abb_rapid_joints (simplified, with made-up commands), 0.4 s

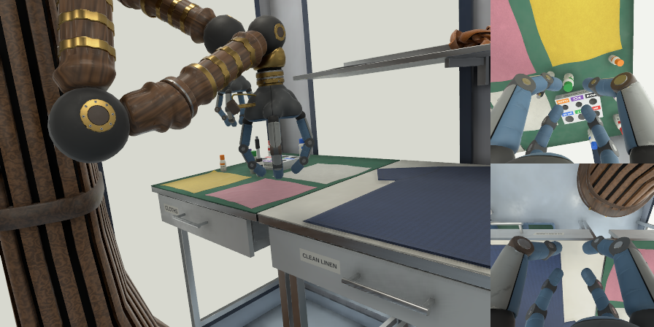R joints -57 -24 40 135 17 -115 -40, 378 -221 929, 0 0 -100, 41 91 0, 55, tips 0 -37 179, 37 0 179, 0 37 179, -37 0 179. L joints -52 58 103 127 -56 -99 -115, 476 366 1010, 0 1 -100, -78 63 0, 55, tips 0 37 179, 37 0 179, 0 -37 178, -37 0 178. Torso joints 518. Base. Camera 70 -956 1083, 30 94 -17, 94 -32 -11
T_ROB_R: MoveAbsJ [-56.6,-23.5,40.2,134.6,16.5,-115.3,-40.1], v10, fine, tool0;
T_ROB_R: g_MoveTo 54.8;
T_ROB_R: Set_thumb [0.0,-37.1,179.1];
T_ROB_R: Set_index [37.3,0.0,178.9];
T_ROB_R: Set_middle [0.0,37.2,178.9];
T_ROB_R: Set_ring [-37.3,0.0,178.9];
T_ROB_L: MoveAbsJ [-51.6,57.5,103.5,127.0,-56.2,-99.2,-115.3], v10, fine, tool0;
T_ROB_L: g_MoveTo 54.6;
T_ROB_L: Set_thumb [0.0,37.4,179.0];
T_ROB_L: Set_index [36.7,0.0,178.8];
T_ROB_L: Set_middle [0.0,-36.8,178.3];
T_ROB_L: Set_ring [-36.8,0.0,178.3];
Set_torso [518.1];
Set_base [0.0,0.0,0.0];

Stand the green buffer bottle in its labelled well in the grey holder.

T_ROB_R: MoveAbsJ [-56.6,-23.5,40.3,134.5,16.5,-115.3,-40.1], v10, fine, tool0;
T_ROB_R: g_MoveTo 54.5;
T_ROB_R: Set_thumb [0.0,-36.6,178.4];
T_ROB_R: Set_index [36.9,0.0,179.4];
T_ROB_R: Set_middle [0.0,36.8,179.4];
T_ROB_R: Set_ring [-36.9,0.0,179.4];
T_ROB_L: MoveAbsJ [-51.6,57.4,103.5,126.1,-56.1,-98.7,-114.5], v20, fine, tool0;
T_ROB_L: g_MoveTo 54.4;
T_ROB_L: Set_index [37.3,0.0,178.5];
T_ROB_L: Set_middle [0.0,-37.2,178.4];
T_ROB_L: Set_ring [-37.2,0.0,178.4];
